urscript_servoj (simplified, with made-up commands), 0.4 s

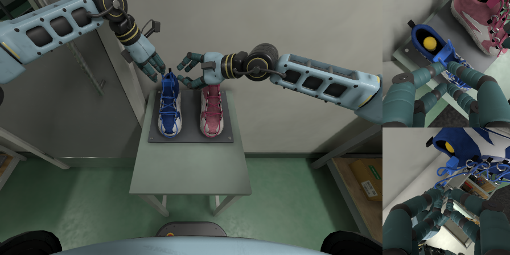R joints 85 45 -87 105 -86 26 33, 561 20 1051, 39 81 -43, -74 0 -67, 12, tips 19 -14 131, 19 14 131, -19 14 131, -19 -14 131. L joints 99 35 -91 78 -75 77 -93, 593 116 1025, 12 -31 -94, -72 -68 13, 1, tips 19 8 130, 19 -9 130, -19 -5 132, -19 7 132. Torso joints 681. Base. Head 0 55. Camera 142 0 1371, 56 0 -83, 0 -100 0
right: servoj([1.4838, 0.7830, -1.5205, 1.8370, -1.4986, 0.4530, 0.5707])
right: rq_move(227)
right: set_thumb([0.019, -0.014, 0.131])
right: set_index([0.019, 0.014, 0.131])
right: set_middle([-0.019, 0.014, 0.131])
right: set_ring([-0.019, -0.014, 0.131])
left: servoj([1.7313, 0.6123, -1.5969, 1.3581, -1.3147, 1.3423, -1.6301])
left: rq_move(252)
left: set_thumb([0.019, 0.008, 0.130])
left: set_index([0.019, -0.009, 0.130])
left: set_middle([-0.019, -0.005, 0.132])
left: set_ring([-0.019, 0.007, 0.132])
set_torso([0.681])
set_base([0.000, 0.000, 0.0000])
set_head([0.0012, 0.9592])

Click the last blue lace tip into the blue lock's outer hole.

left: servoj([1.7558, 0.5655, -1.6342, 1.3539, -1.4093, 1.3319, -1.6628])
left: rq_move(255)
left: set_thumb([0.019, 0.002, 0.128])
left: set_index([0.019, -0.001, 0.127])
left: set_middle([-0.019, 0.008, 0.126])
left: set_ring([-0.019, -0.005, 0.126])
set_base([0.000, 0.000, 0.0003])
